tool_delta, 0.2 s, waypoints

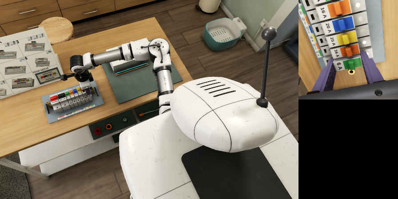R -253 1044 566, 0 100 0, -41 0 91, 44. Base. Camera 1118, 7 89 44, 100 -8 0

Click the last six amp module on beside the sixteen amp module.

R500500509500500500490 B500500500
